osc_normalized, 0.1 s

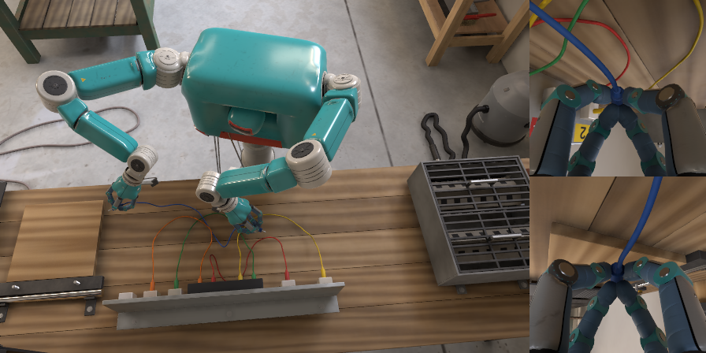R 436 -365 936, 43 -48 -77, 89 7 45, 7, tips 0 -15 121, 14 0 122, 0 5 118, -7 0 118. L 419 84 936, 13 63 -77, -79 -40 -47, 4, tips 0 13 121, 15 0 121, 0 -5 117, -6 0 118. Base. Camera 825 178 2015, -48 -8 -88, -19 98 1

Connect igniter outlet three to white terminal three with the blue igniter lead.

[0.066, 0.048, 0.006, -0.001, 0.001, 0.114, 1.00, 0.000, 0.000, 0.000, 0.000, 0.000, 0.000, 0.000, 0.000, 0.000, 0.000, 0.000, 0.000, 0.044, -0.037, 0.007, 0.002, 0.001, -0.115, 1.00, 0.000, 0.000, 0.000, 0.000, 0.000, 0.000, 0.000, 0.000, 0.000, 0.000, 0.000, 0.000, 0.000, 0.000, 0.000]
